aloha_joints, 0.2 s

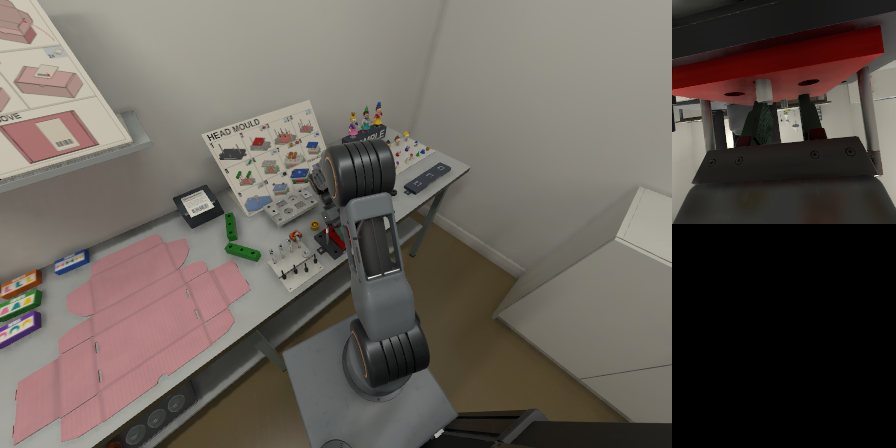R joints 10 34 101 -16 87 -16, 392 -111 43, -68 -16 -71, 23 -97 0, 34. Torso joints 367. Base. Head -27 49. Camera 10 131 611, 58 -30 -76, -45 -89 0
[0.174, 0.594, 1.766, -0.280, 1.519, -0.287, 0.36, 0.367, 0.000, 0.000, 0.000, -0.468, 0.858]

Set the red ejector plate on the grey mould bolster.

[0.174, 0.597, 1.766, -0.280, 1.516, -0.286, 0.47, 0.367, 0.000, 0.000, 0.000, -0.468, 0.858]
